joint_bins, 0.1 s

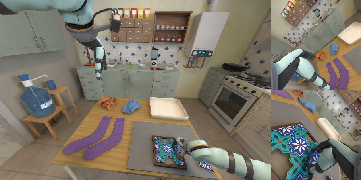R joints 18 73 -38 126 46 -75 93, 416 -310 45, 0 0 -100, 99 -15 0, 48, tips 13 10 104, 18 70 105, 3 70 105. L joints 141 55 -87 93 135 -104 101, 463 68 527, 0 0 -100, -100 0 0, 81, tips 13 10 103, 18 -89 104, 3 -90 105. Torso joints 267. Base. Camera 148 -4 622, 87 -13 -48, -13 -99 2

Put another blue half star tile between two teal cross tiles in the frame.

128 128 128 128 128 128 128 157 128 128 128 128 128 128 128 128 128 128 128 128 128 128 128 128 255 128 128 128 128 128 128 128 128 128 128 128 128 128
